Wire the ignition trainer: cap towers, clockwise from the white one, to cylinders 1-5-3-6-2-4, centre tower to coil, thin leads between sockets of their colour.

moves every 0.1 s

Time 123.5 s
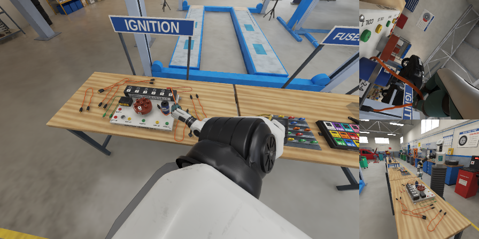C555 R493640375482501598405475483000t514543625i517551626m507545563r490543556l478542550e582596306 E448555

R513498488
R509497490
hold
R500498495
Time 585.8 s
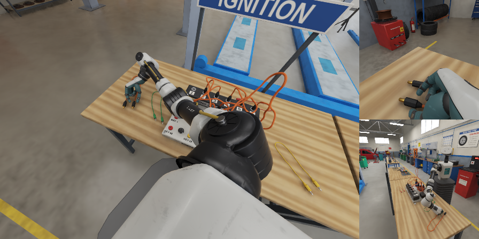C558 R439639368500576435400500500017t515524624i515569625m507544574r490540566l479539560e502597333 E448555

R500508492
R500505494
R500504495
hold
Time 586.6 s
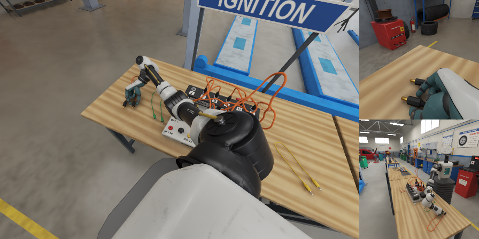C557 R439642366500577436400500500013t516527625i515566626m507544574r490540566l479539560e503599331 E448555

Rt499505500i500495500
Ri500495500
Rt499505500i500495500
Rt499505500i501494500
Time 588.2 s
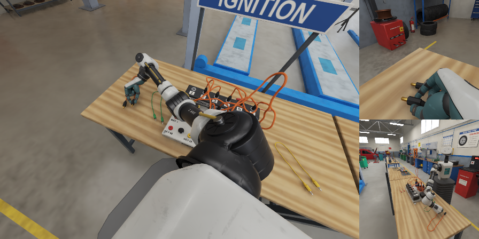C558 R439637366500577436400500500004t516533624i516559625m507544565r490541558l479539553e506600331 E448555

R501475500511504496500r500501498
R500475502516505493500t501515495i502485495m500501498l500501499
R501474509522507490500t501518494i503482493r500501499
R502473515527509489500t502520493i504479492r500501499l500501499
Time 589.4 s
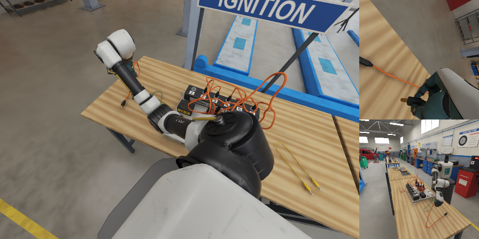C557 R443609388533591526414518547003t514534624i516559626m507545563r490543556l478542551e488605317 E448555

R501492506511503495500
hold
R500498499501500499500t507528488i505473487
R500498499
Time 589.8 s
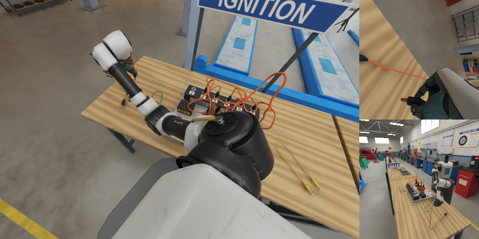C557 R443607390537587533416517551004t515534624i516559625m507545563r490543556l478542551e486605315 E448555

hold
hold
hold
Rt502528488 B500501498
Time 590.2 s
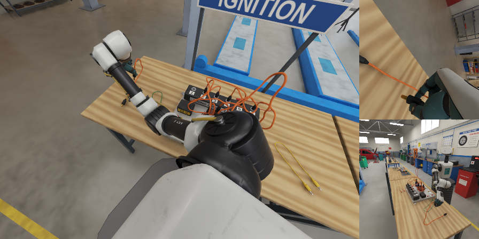C557 R443607391538587533416517551004t519534624i516559625m507545563r490543556l478542551e486605315 E448555

B498504489
B496508475
B494513460
Rt501522492i504478491 B492518448
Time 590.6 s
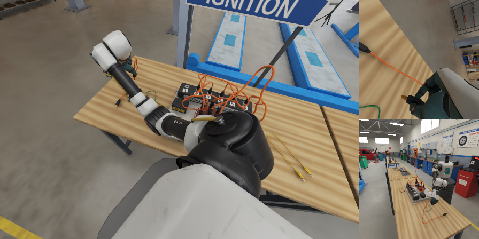C558 R443607390538587533416517551004t518534624i516559625m507545563r490543556l478542551e484605314 E448555

Rt500514496i503486495 B490522438
Rt499513496i502487495 B489524431
Rt500513496i501486495 B489525427
B489525427
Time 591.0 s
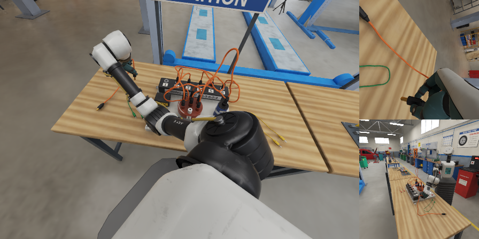C557 R443607390537587533416517551005t516533624i516559626m507545563r490543556l478542551e483605315 E448555

B490524430
B491521437
B492518446
B493514458
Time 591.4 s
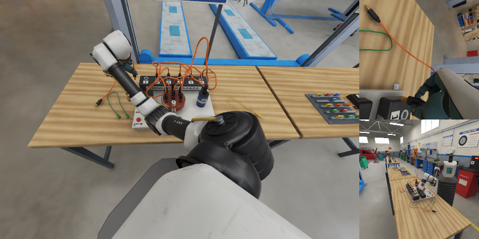C557 R443607391537587533416517551004t516533624i516559626m507545563r490543556l478542551e486605315 E448555

B495509472
B498504487
hold
hold
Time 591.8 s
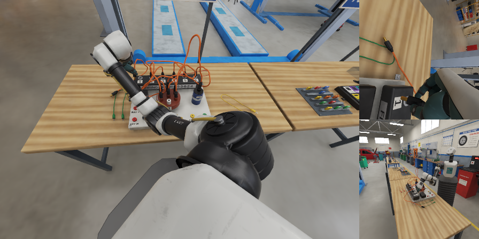C557 R443607391537587533416517551004t516533624i516559626m507545563r490543556l478542551e486605315 E448555

hold
Rt503513496
hold
hold
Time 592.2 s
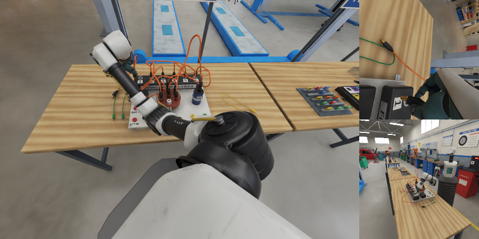C557 R443607390538587533416517551005t517533624i516559626m507545563r490543556l478542551e486605315 E448555

hold
hold
R502491506508502499500
R505486514516503497500
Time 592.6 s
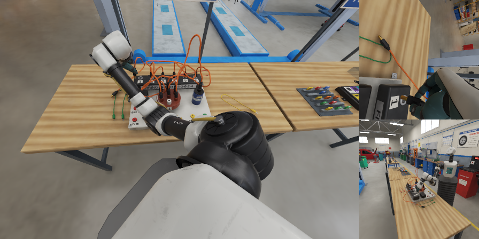C557 R444606392538585536416515553005t517533624i516559626m507545563r490543556l478542551e485605314 E448555

R506488518521504496500
R505494517523505495500
R503507509520504496500t501515495i502485494
R501517502514503497500t502518494i503482493
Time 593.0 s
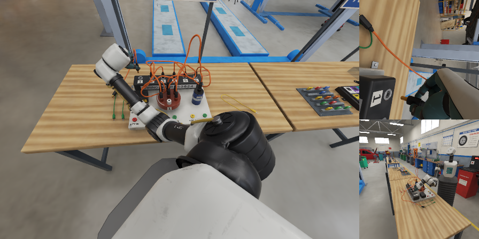C557 R446604400546569556421503561004t517533624i516559626m507545563r490543556l478542551e487610309 E448555

R500519498508502499500t502520493i503479492
R500515498t503523491i504477490
R501508499t503526490i505475489
Rt502518494i503482493
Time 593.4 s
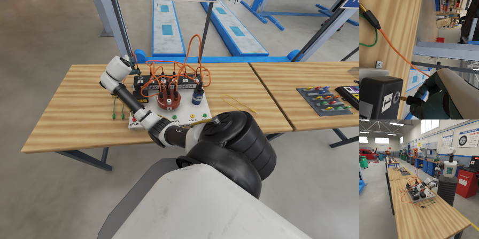C557 R446611400547564560422500562004t517534624i516559626m507545563r490543556l478542551e489614305 E448555

Rt502513496i501486495
R500498498
hold
hold
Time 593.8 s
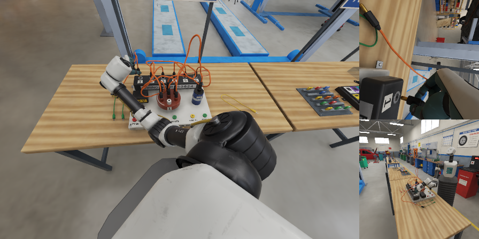C557 R446611400547564560422500562004t517533624i516559626m507545563r490543556l478542551e489614305 E448555

hold
hold
R501501500
R502504501
R502506500
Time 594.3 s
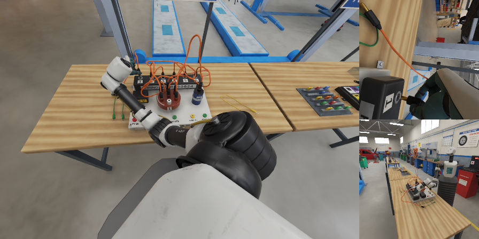C557 R446612400547564560422500562004t517533624i516559626m507545563r490543556l478542551e490614305 E448555

R501504499
R500502499
R500501499
R501501499
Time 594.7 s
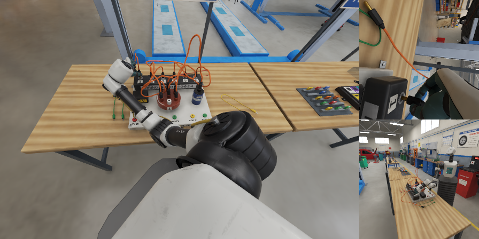C557 R446615400547564560422500562004t517533624i516559626m507545563r490543556l478542551e491615305 E448555

R501501499
hold
R500499498
Rt501513496
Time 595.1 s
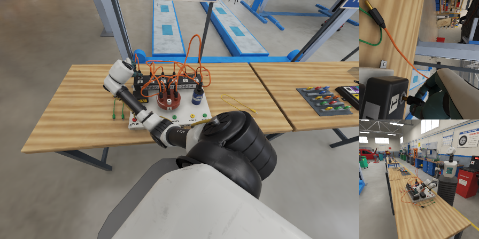C557 R446615401547564560422500562004t517533624i516559626m507545563r490543556l478542551e491615305 E448555

hold
hold
hold
R499500496
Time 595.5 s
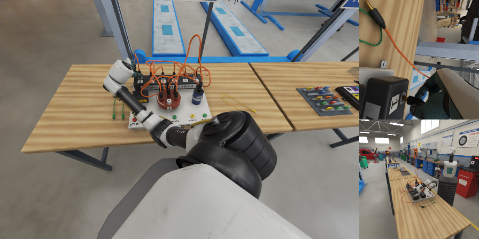C557 R446615400547564560422500562004t516533624i516559626m507545563r490543556l478542551e491615305 E448555

R499502494t501517494i503482493
R500503495t502522492i504477490
R501505497t503526489i505473487
R501506497t504529487i506469484
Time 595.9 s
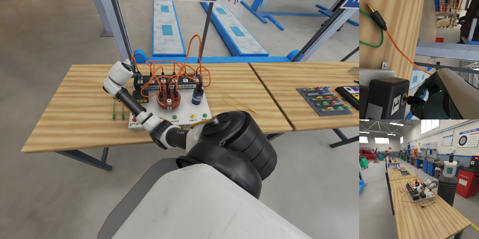C557 R446616400547564561422499562003t516534624i519560626m507545563r490543556l478542551e491616304 E448555

R502509497499500499500t504532485i504465481
R502509497t506535483i507462478
R503510497t507536481i509461477
hold
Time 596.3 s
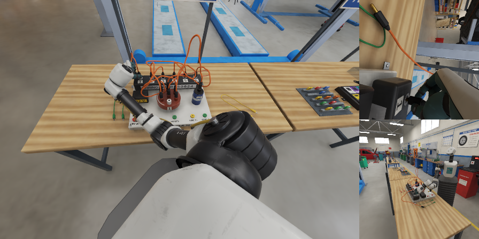C557 R446617399547564561421498562003t515535624i516560626m507545563r490543556l478542551e491617303 E448555

hold
hold
R501502498t505527488i506469485
R500497498t502509497i502488496
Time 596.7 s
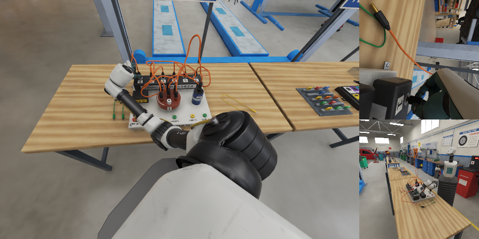C557 R446617399547564561421498562002t515536623i515561626m507545563r490543556l478542551e491617303 E448555

R500496498t500499500i500501500
R500495498t499497500i499503500
R500492498t499496500i499505500
R500489500t500491500i500507499m500499505r500498504l501498502
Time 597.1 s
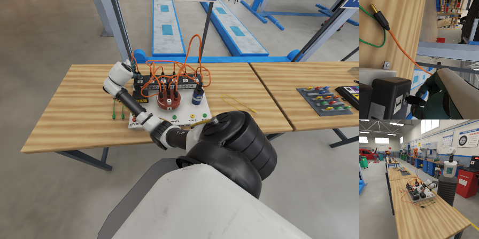C557 R446616399547564560422500562007t515533624i515564626m507545563r490543556l478542551e491616303 E448555

R500489501t500493500m500499504r500499503l500499503
R501491501i500502500m499499507r500498507l501498506
R501494500m499500506r500499504l500499504
Rm500500503
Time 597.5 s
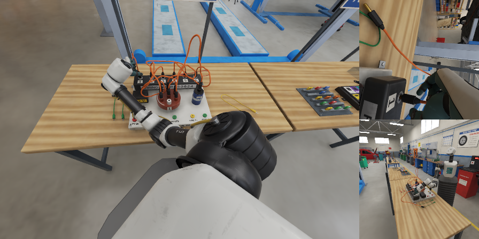C557 R446613400548564560422500562016t515526624i515569626m506544568r490541561l478540555e490615305 E448555

R500497499t500500501m500500502r500500502l500500502
Rm500500502
Rr500500502
Rm500500502r500500502l500500501
Rt500506500i500493500m500500502r500499502l501500502
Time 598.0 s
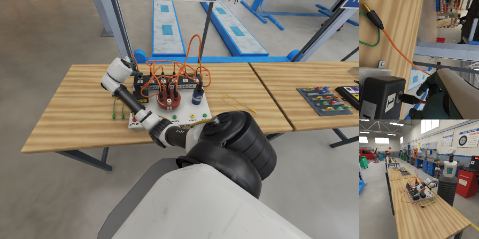C557 R446613400548564560422500562016t515526625i515569626m506544572r490541564l478540558e490615305 E448555

R500498500
Rt500506500i500493500
Rt500505500i501493500
Rt500505500i501493500
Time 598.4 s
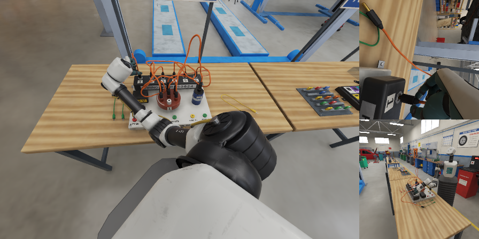C557 R446613400548564560422500562005t515532625i515561626m506544574r490540566l479539560e490614305 E448555

Rt500505500
Rt500502500
Rt501511496i502486495m500500499r500500499l500500499
Rt502521491i504476489m500500497r500500497l500500497
